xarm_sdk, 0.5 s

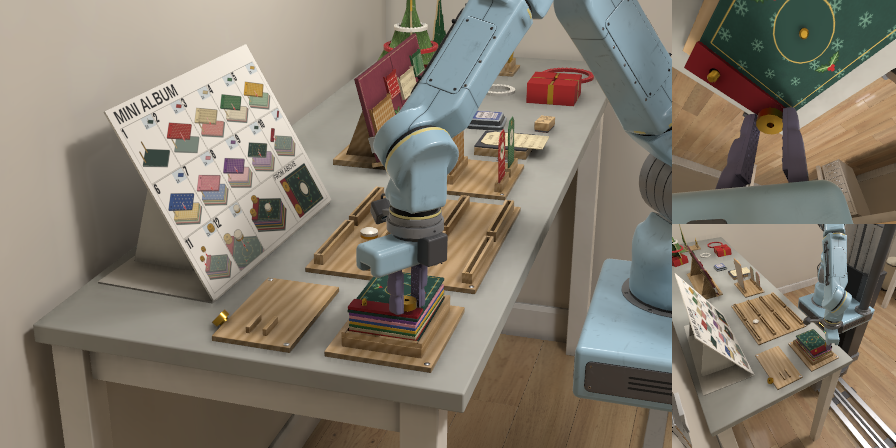R 366 366 69, 0 1 -100, -55 -83 0, 23. Camera 28 1584 683, 32 -87 -38, -94 -33 -2
arm.set_servo_cartesian([366.3, 365.9, 69.4, -179.7, 0.2, -33.5])
arm.set_gripper_position(277)

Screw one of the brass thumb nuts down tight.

arm.set_servo_cartesian([360.9, 377.1, 69.4, -180.2, 0.4, -95.3])
arm.set_gripper_position(210)
